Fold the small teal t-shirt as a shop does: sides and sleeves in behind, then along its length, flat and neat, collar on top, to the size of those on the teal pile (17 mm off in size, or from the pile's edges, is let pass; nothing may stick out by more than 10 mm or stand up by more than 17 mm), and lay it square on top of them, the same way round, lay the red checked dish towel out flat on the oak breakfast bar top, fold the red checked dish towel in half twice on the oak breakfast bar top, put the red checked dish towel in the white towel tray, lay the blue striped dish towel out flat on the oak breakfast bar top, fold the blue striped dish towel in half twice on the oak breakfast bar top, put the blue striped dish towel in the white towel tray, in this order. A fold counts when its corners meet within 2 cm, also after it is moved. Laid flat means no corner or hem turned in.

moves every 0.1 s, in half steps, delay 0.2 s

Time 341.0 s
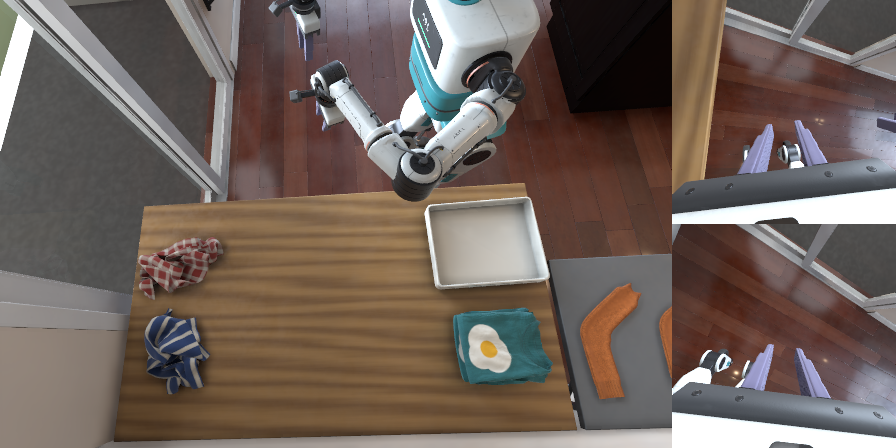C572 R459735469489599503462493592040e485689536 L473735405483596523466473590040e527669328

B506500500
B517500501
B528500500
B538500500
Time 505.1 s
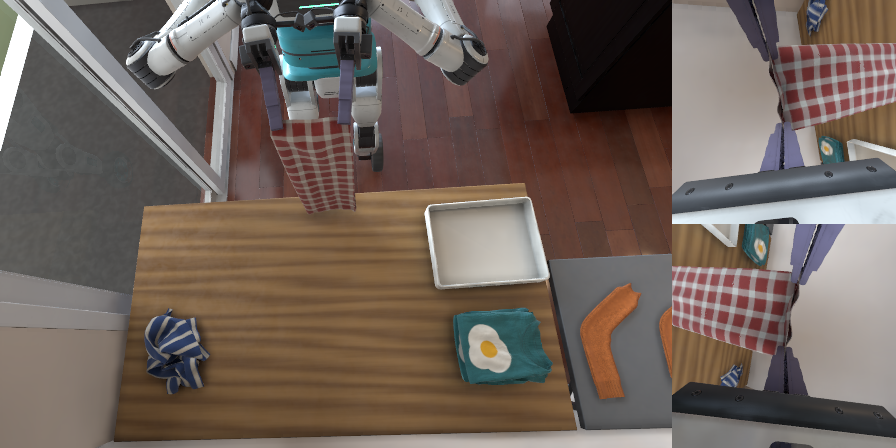C572 R460657348515534407506406466003e382665399 L493657350492535407503594535003e560674400

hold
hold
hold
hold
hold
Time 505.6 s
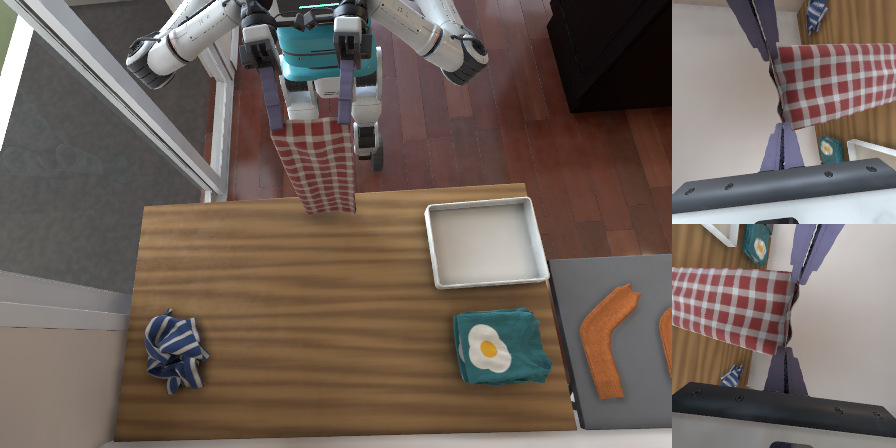C572 R460657348515534407506406466003e382665399 L493657350492535407503594535003e560674400

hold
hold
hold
R502518481 L502518481
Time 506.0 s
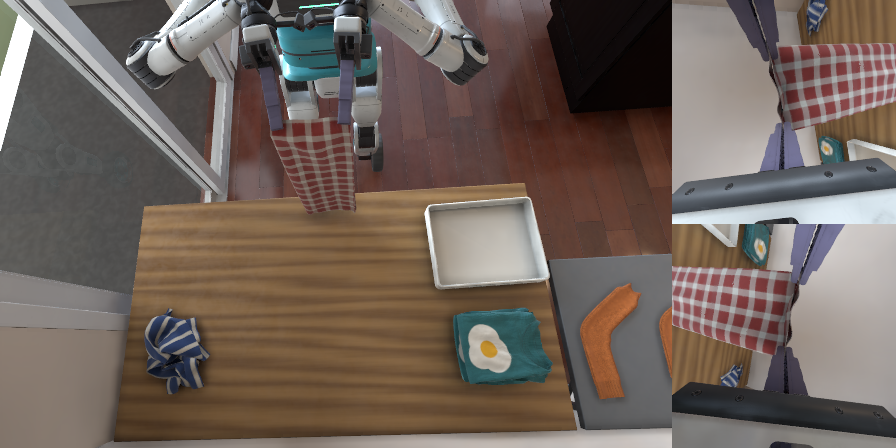C572 R460657348515534407506406466003e382665399 L493657350492535407503594535003e560674400

R501536461 L501536461
R502536444 L504536444
R501528440 L503528440
R503524440 L503526440
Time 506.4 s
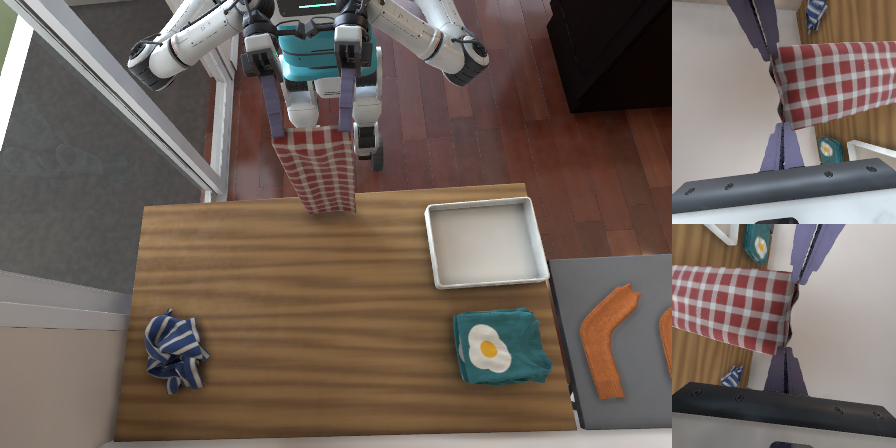C572 R460661344515534407506406466003e381668399 L493661346492535407503594535003e562677401

R503526442 L503526442
R502530444 L504528444
R503534448 L501532449
R504534452e506512499 L501534451
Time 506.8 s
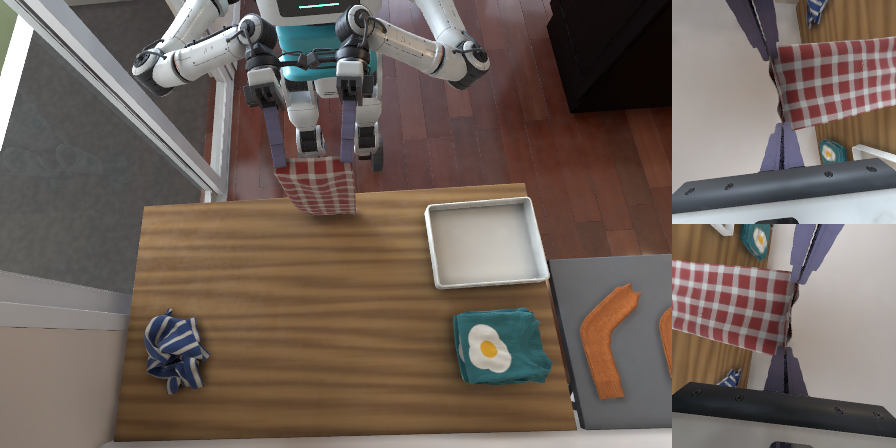C572 R460668329515535407506406466003e381674399 L494668330492535407503594535003e564682402

R502534452 L502536452
R502538452 L502538454e501514504
R502542454 L502544454e501514504
R503544456 L503544456
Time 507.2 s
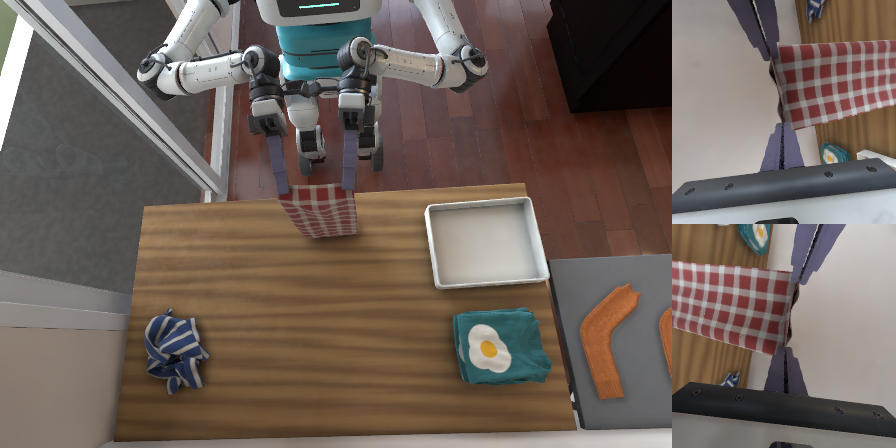C572 R461675319515535407506406466003e382676399 L494675321492535407503594535003e563685403

R503544458 L503544456
R503546458 L503544456
R501546457 L501544457
R501548457 L501548457
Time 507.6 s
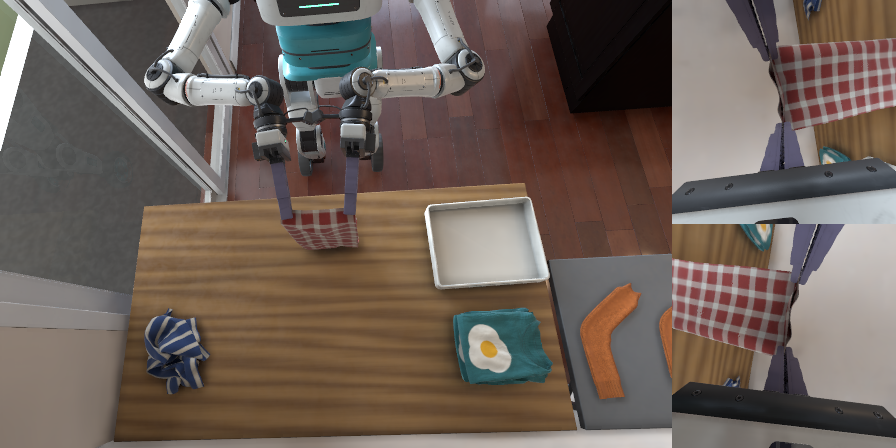C572 R461684309515535407506406466003e384681399 L495684310492535407503594535003e563689403

R503550456 L503550456
R503550456 L503552456
R503552456 L503552456
R501552457 L503550456
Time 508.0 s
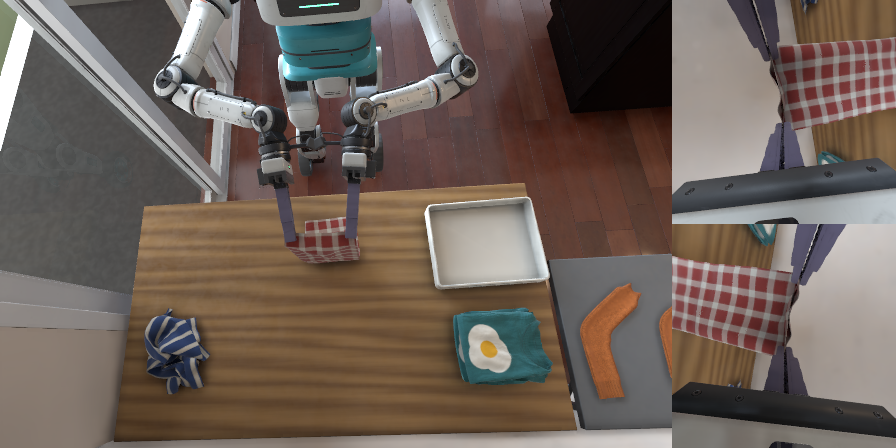C572 R462697298515535407506406466003e388687398 L495697299492535407503594535003e559694404

R501550459 L501550459
R502546465 L502548465
R502540471 L502542473
R501538475 L501538475
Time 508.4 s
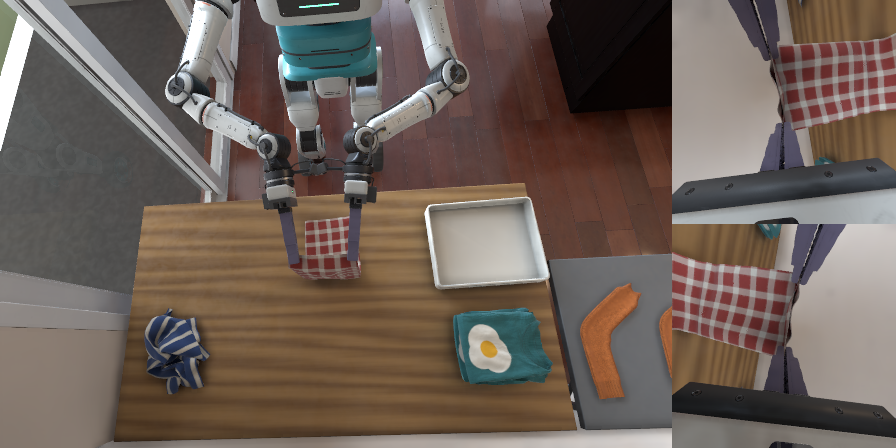C572 R462708288515535407506406466003e394691397 L495708290492535407503594535003e554697403

R501538475 L501536475
R501538475 L501538475
R501536477 L501536477
R501522485 L501522485
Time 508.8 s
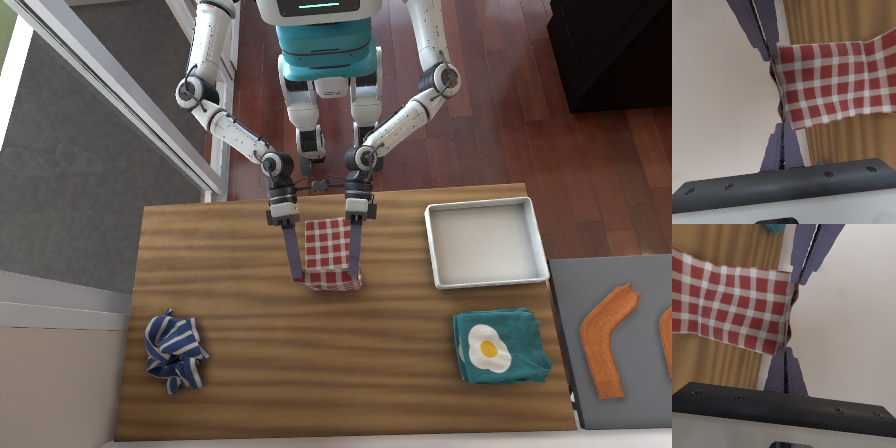C572 R462716283515534407506406466003e397693397 L495716284492535407503594535003e551699403

hold
hold
hold
R498500500
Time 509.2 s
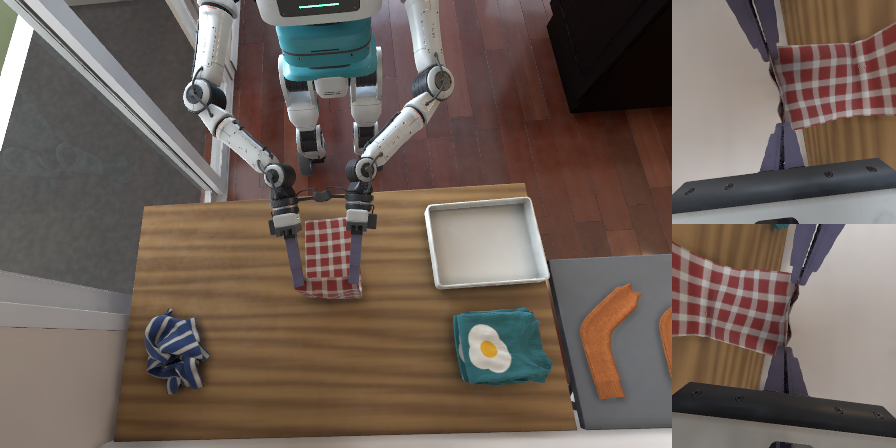C572 R462721280515534407506406466003e401695397 L495721281492535407503594535003e548700403

hold
hold
hold
hold
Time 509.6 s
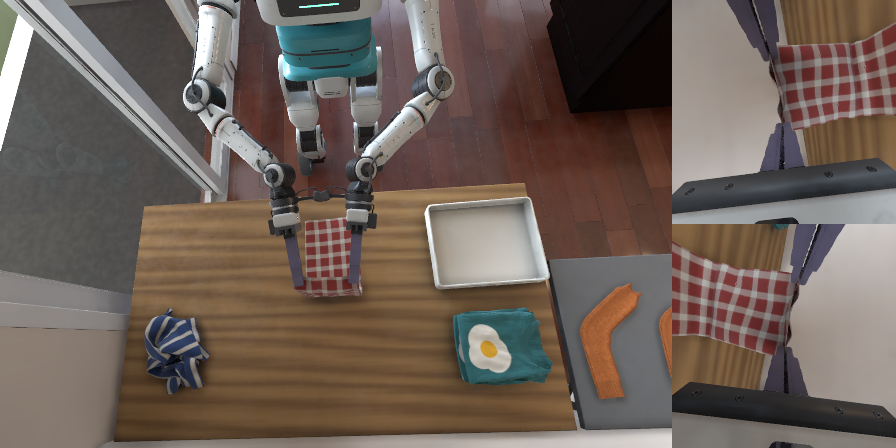C572 R462721280515534407506406466003e400695397 L495721281492535407503594535003e548699403

R500500500
hold
hold
R501512514e490502502 L499512515
R500524529 L498524529
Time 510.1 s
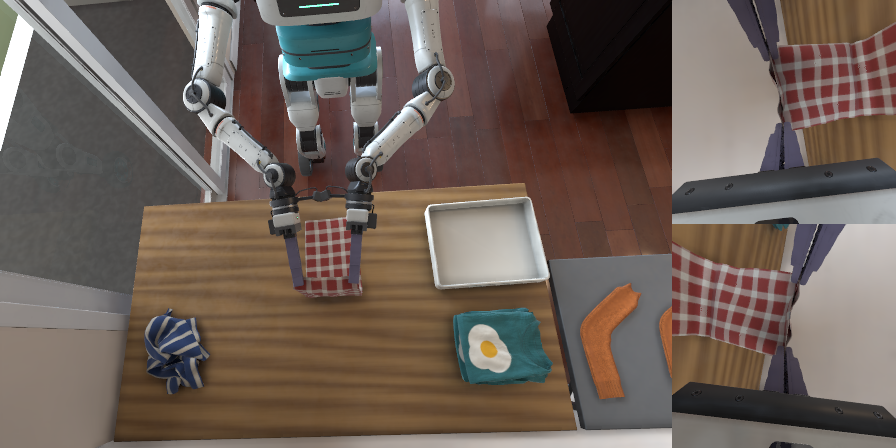C572 R462721280515534407506406466003e400695397 L495721281492535407503594535003e548699403

R497528533 L500530535
R497530533 L499530533e520520514
R497532533 L499534533e518520516
R500534535 L498534535e516524517
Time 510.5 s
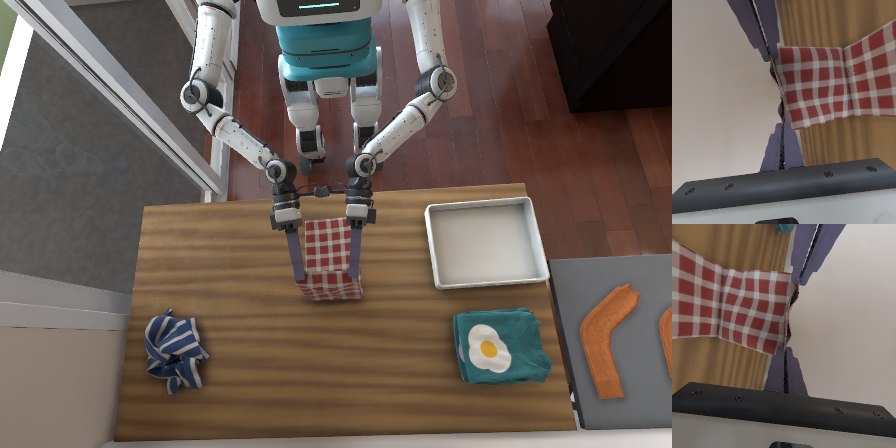C572 R462725285515534407506406466003e397698399 L495725286492535406503594534003e551704405

R498536537 L498534535e515526519
R498536537 L498536535e513526520
R498534535 L500534535e513524520
R498534535 L500534535e513524520
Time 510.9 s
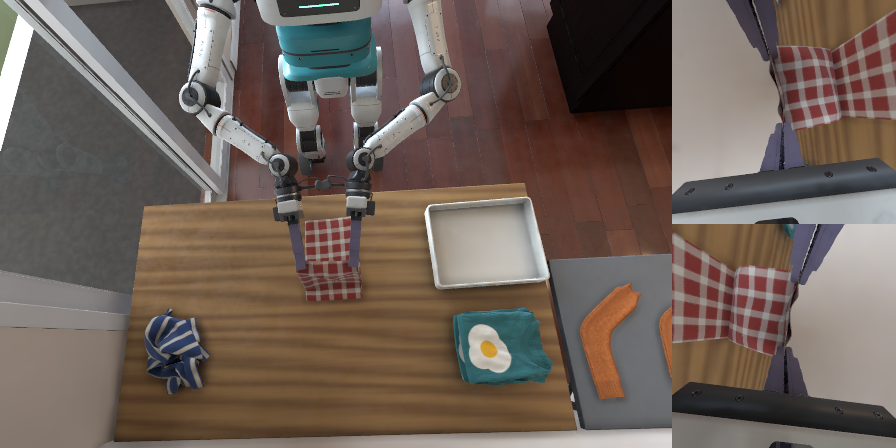C572 R462732293515534407506406466003e393703402 L495732294492535407503594534003e555709409

R500534535 L498534535e511522520
R498534535 L498536535e511522520
R498534535 L498534535
R500534535 L498534535
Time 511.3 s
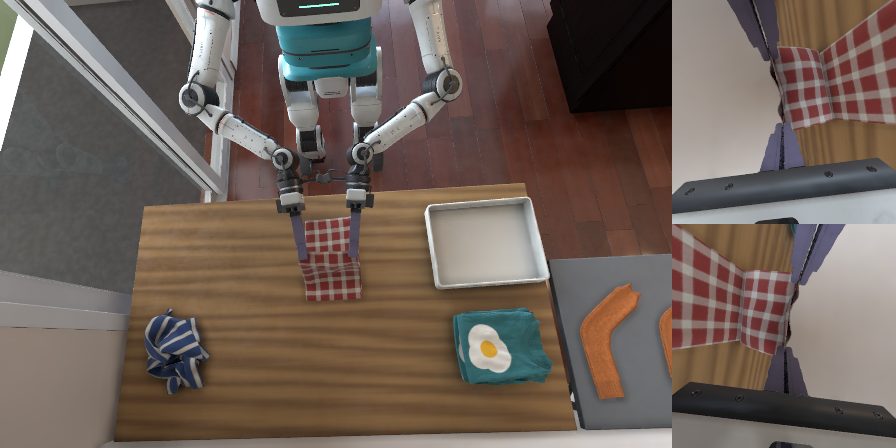C572 R461740301515534407506406466003e390708406 L495740302492535407503594535003e558714414

R499534533 L500534535
R497536533 L500534535
R497534533 L499534533
R497532533 L497534533
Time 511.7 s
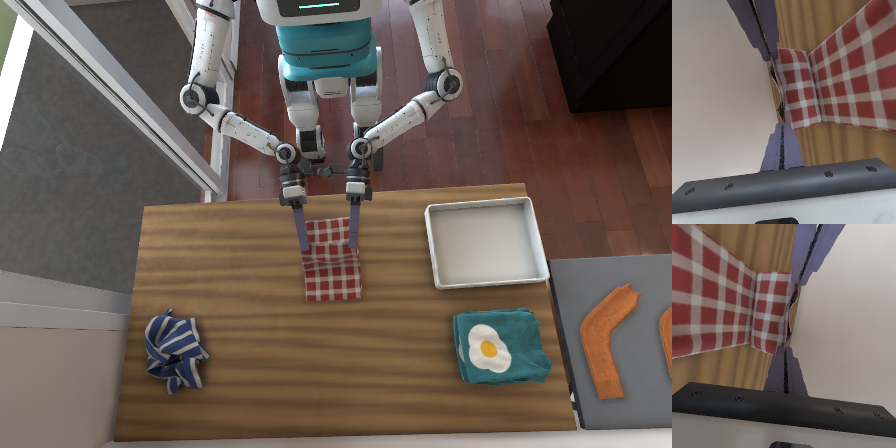C572 R461749310515534407506406466003e387714412 L495748311492535407503594534003e560720420

R499534533 L499534533
R499534533 L499534533
R499534533 L499534533
R499532531 L499532531
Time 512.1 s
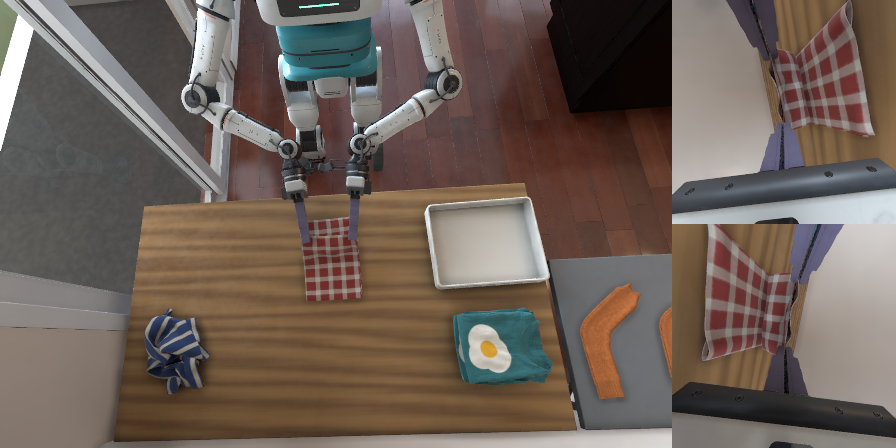C572 R461756317515534407506406466003e386719416 L494756319492535407503594534003e561725425

R498520521 L498518519
hold
hold
L500500500
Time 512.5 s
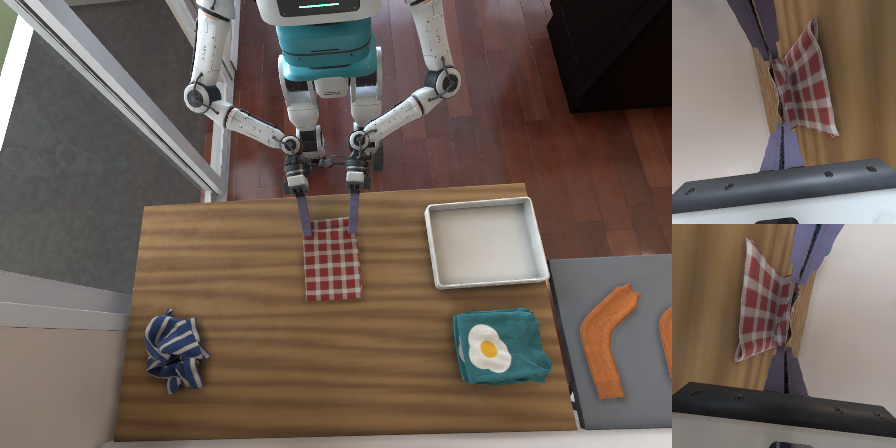C572 R461761322515534407506406466003e385721419 L494761324492534406503594534003e562727428

R500496498 L500498500
R501482496e496488491 L502482498
R501466494e493482487 L501466494
R501460496e493482489 L501460494
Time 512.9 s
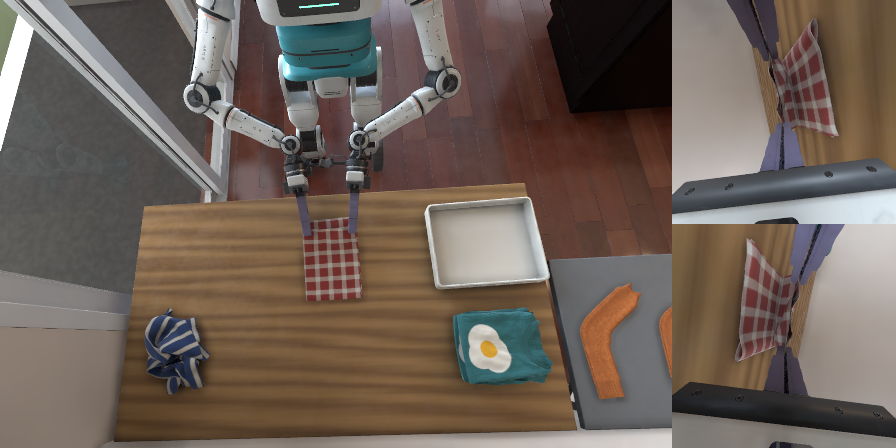C572 R460761322515534407506406466003e385721419 L494761324492535407503594535003e562727428

R501458494e493484489 L501458494
R501458494e493484489 L501460494
R499460494e493484489 L501460494
R501462494e495484489 L500460492
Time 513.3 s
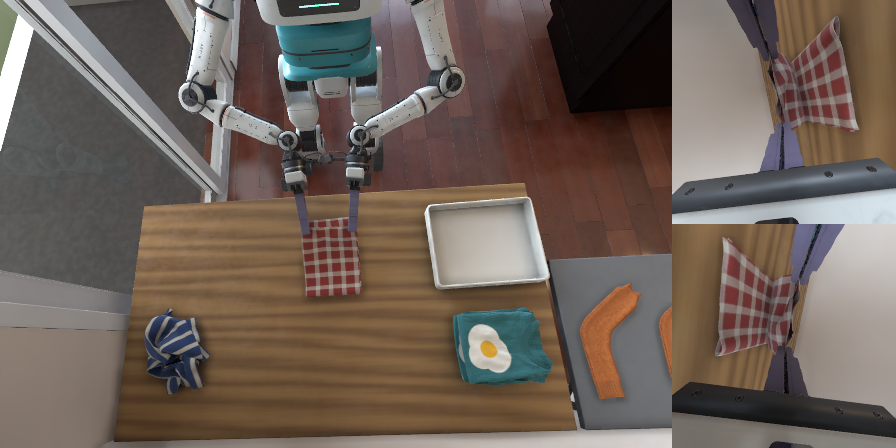C572 R461750321515534407506406466003e383716416 L494751322492535407503594535003e563724425

R500462492 L500462492
R500464492 L500462492
R500462492 L501462494
R501462494 L500462492e503480485
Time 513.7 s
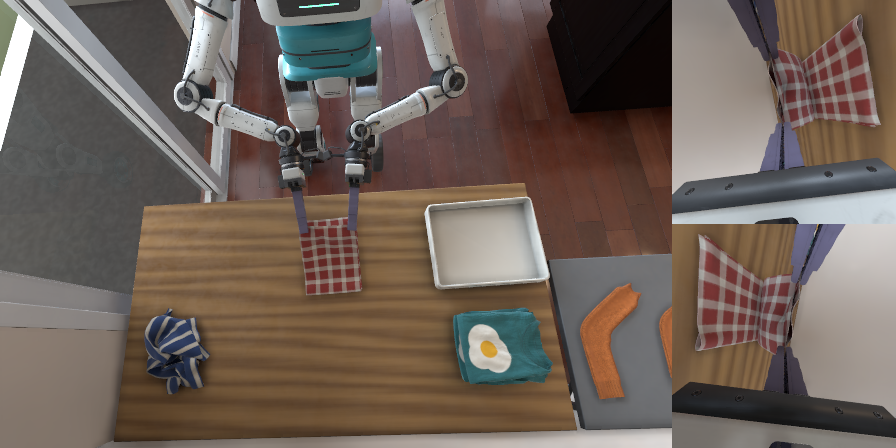C572 R461743319515534407506406466003e383714414 L494743321492535407503594535003e564721423

R501466494 L501466494e503482485
R501480496 L501480496e502490491
L500494498
R500498498
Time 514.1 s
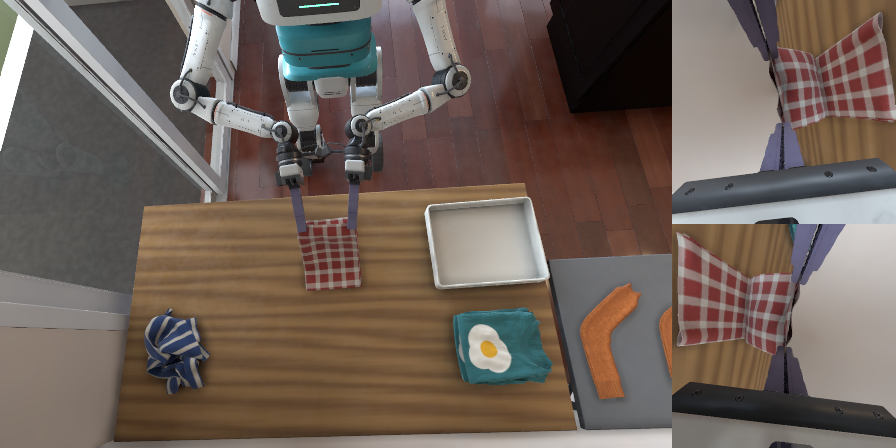C572 R461735318515535407506406466003e382710412 L494735319492535407503594535003e565718420

hold
hold
hold
hold
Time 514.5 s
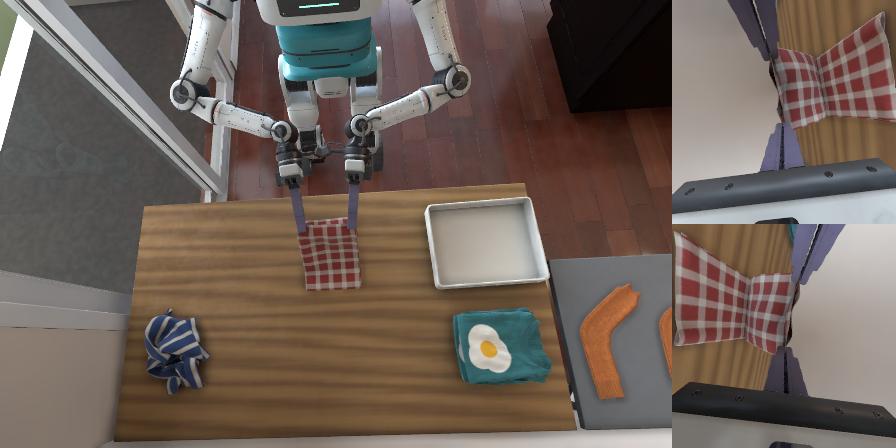C572 R461735318515534407506406466003e382710411 L494735319492535407503594535003e565717419

hold
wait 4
R501488477 L501488477
R502478454 L502478454
R502474446 L502474444
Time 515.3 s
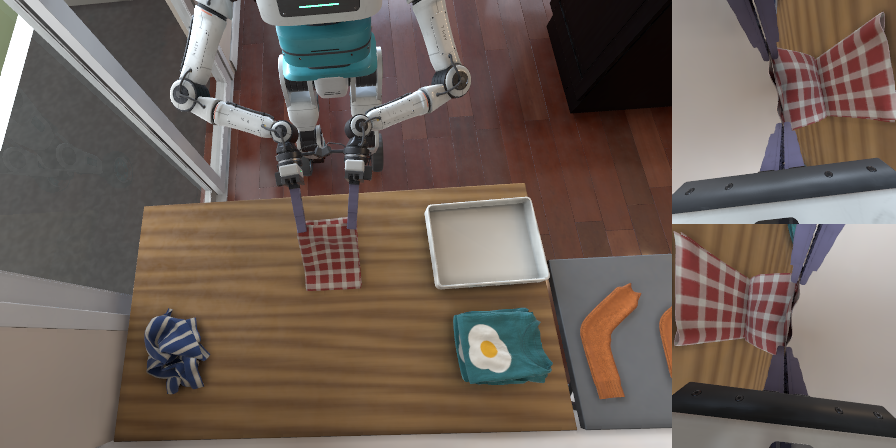C572 R461734316515534407506406466003e383709411 L494734317492534406503594534003e564717418

R502474446 L504474446
R502474446 L503472448
R503474448 L503474448
R502478452 L502478452
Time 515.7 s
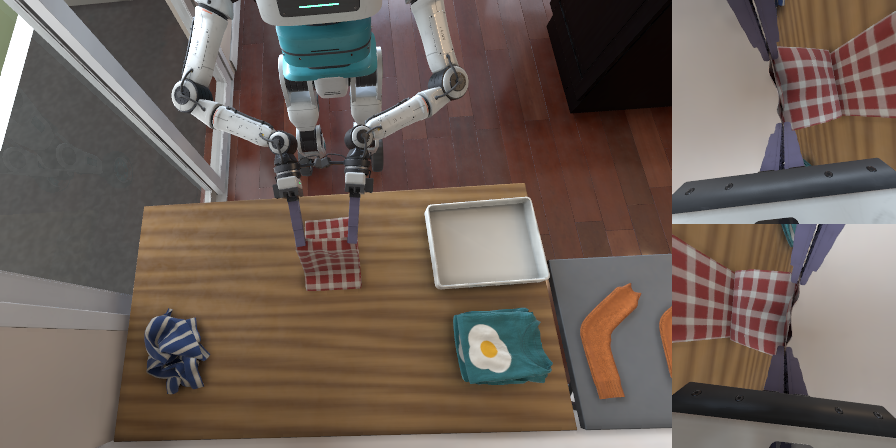C572 R461729305515534407506406466003e386706407 L495729307492535407503594535003e561713414

R501484459 L503484458
R501486461 L501486461
R501484459e521478483 L503486458
R503486458e523478483 L503486458
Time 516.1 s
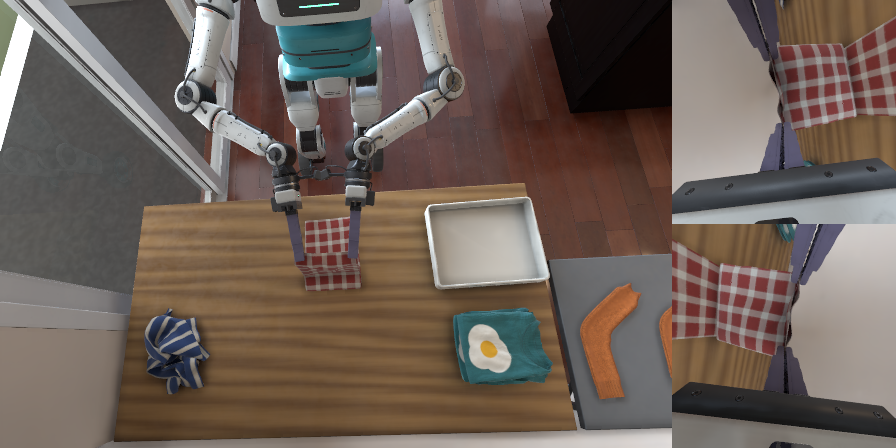C572 R462724294515534407506406466003e392701402 L495724295492535407503594535003e556707409

R502488465e522484487 L502488465
R502500489e507496496 L499500488
R499512513 L499512513
R497520523 L499520523
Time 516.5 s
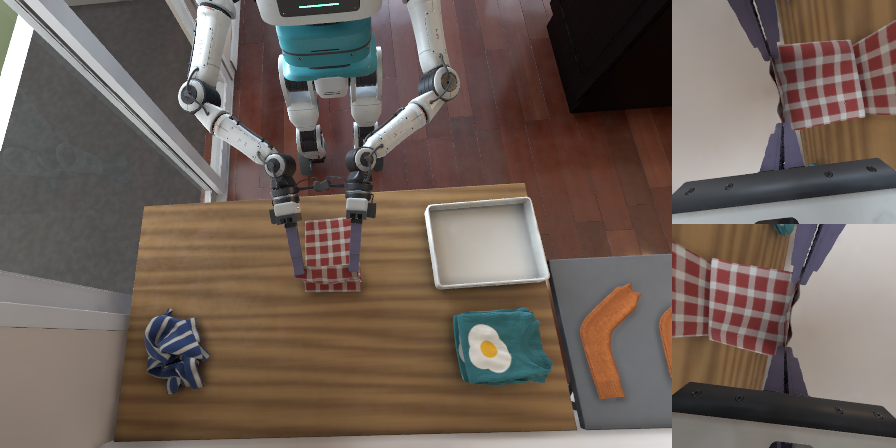C572 R462722287515535407506406466003e396698399 L495722288492535407503594535003e552704406

R499520523 L499520525
R498524527 L500522527
R497526531 L499526531
R497526533 L499528533
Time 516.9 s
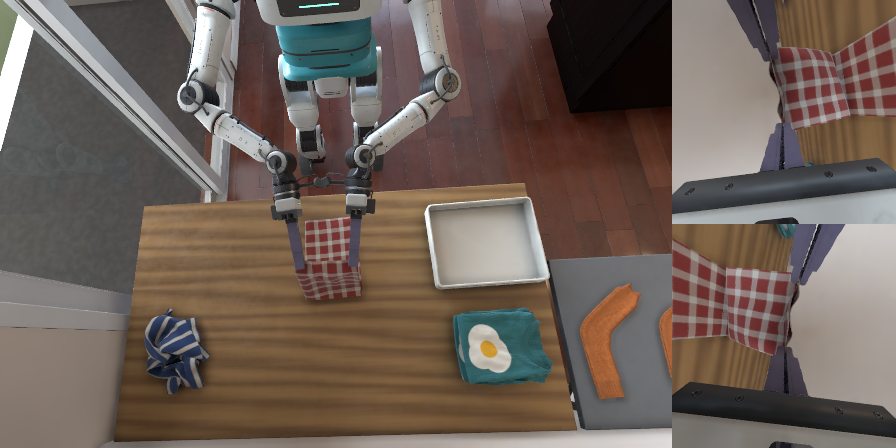C572 R462726291515534407506406466003e394701401 L495726293492535407503594535003e554707408

R499528533 L499528533
R499530533 L499528533e514516515
R499528533 L499528533e514514515
R499526533 L497528533
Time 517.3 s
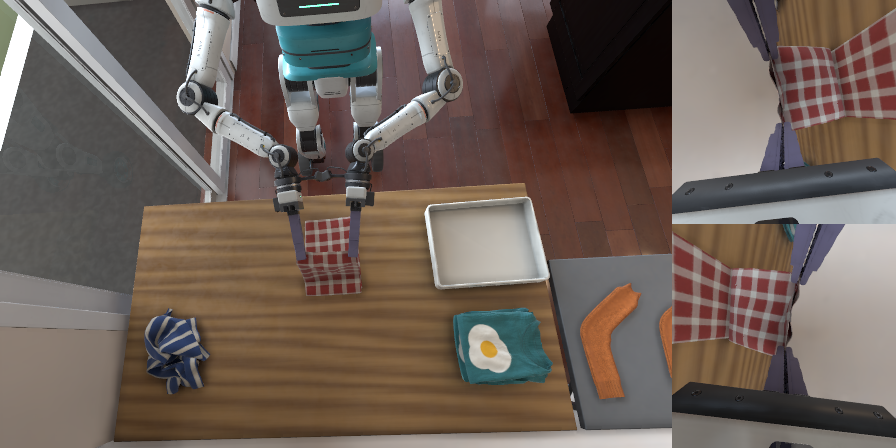C572 R461732299515534407506406466003e390705405 L495732300492535407503594534003e557712412

R499526531 L499524531
R498516519 L500516518
hold
R500500500 L500500500
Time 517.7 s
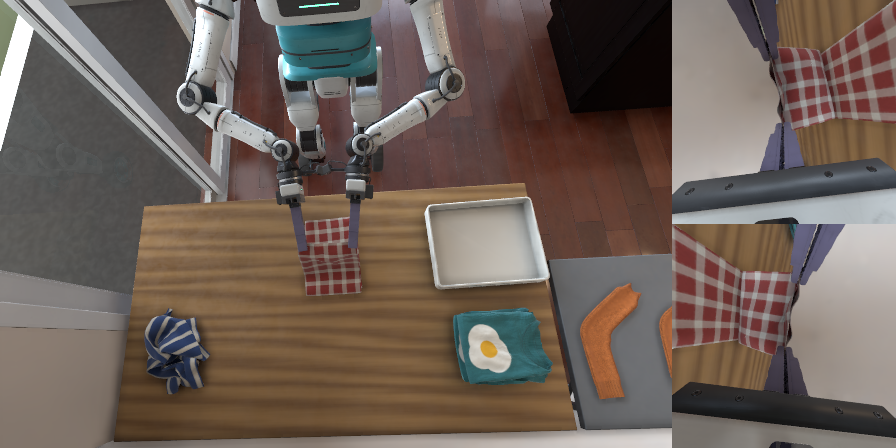C572 R461738306515534407506406466003e388709408 L495738307492535407503594535003e560715416

hold
hold
hold
R499514513 L499514513
R498528527 L498530527
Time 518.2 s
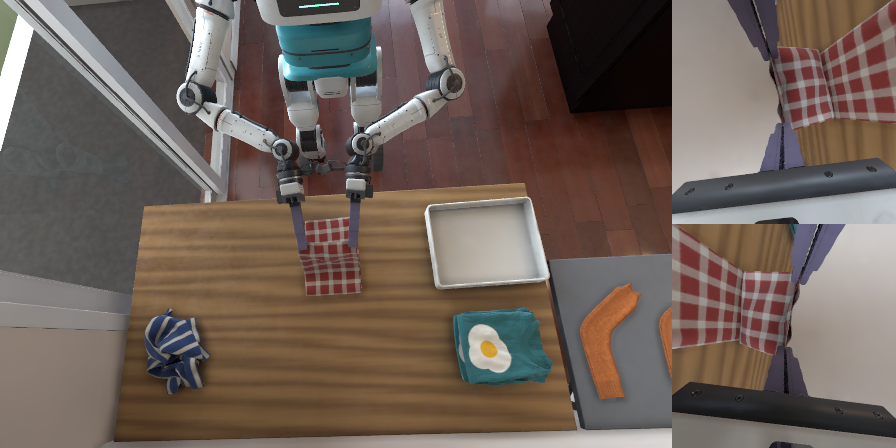C572 R461738306515534407506406466003e387710409 L495738308492535407503594535003e560716416

R499534531 L499534533
R499534531 L499534531
R499536531 L499534531
R499534531 L499534531
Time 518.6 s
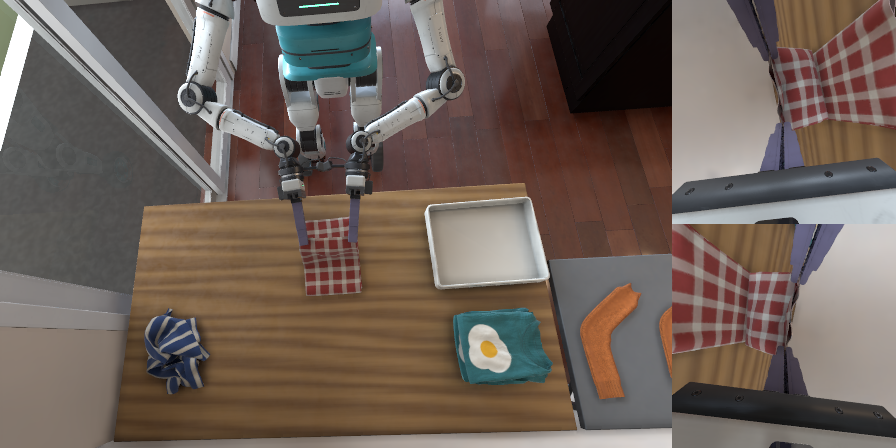C572 R461744312515534407506406466003e386713411 L494744313492535407503594534003e561719419

R499532531e493514514 L499534531
R499534531e495512513 L498534529
R498532529 L498532527
R498530527 L498530527
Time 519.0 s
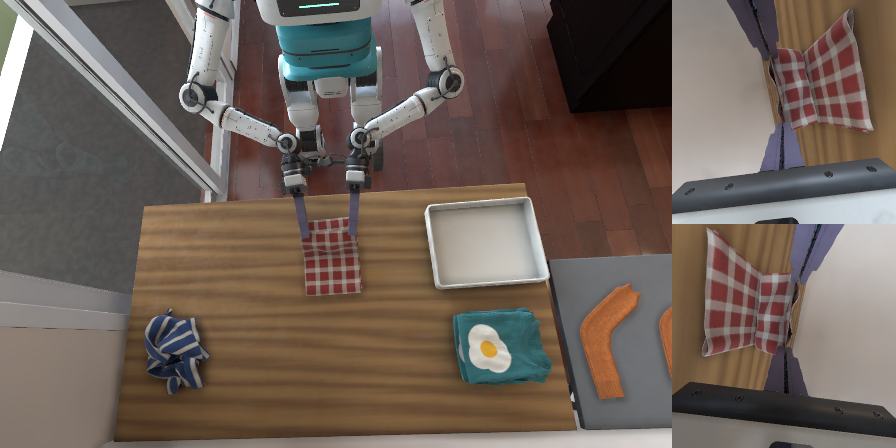C572 R461751319515534407506406466003e385717415 L494751320492535407503594534003e562723424

R499530525 L500530527
R499530525 L499530525
R500532527 L498532527
R497530525 L497530525
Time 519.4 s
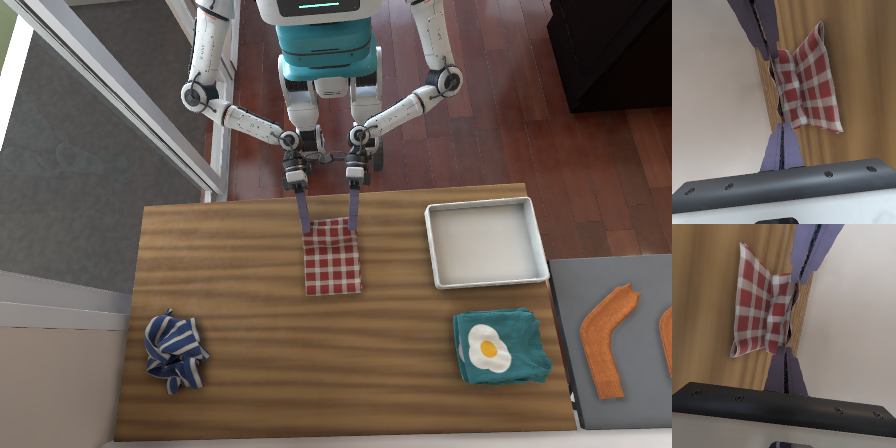C572 R461759325515534407506406466003e384721420 L494759327492535407503594535003e563728429

R499526523 L499526523e503508512
R498524519 L500524520e502506508
R498524519 L500524518
R498520517 L500520516
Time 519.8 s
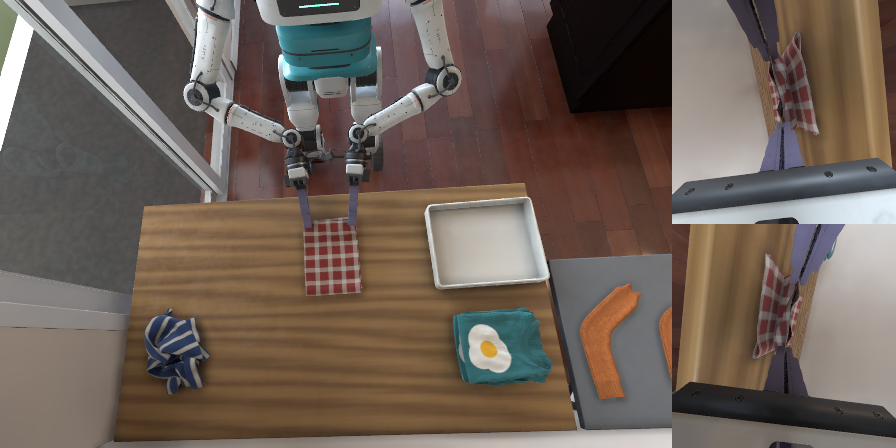C572 R460765330515534407506406466003e384724423 L494765332492535407503594534003e563730433

R500512510 L500512510
R501504504
L500500500
R500500500
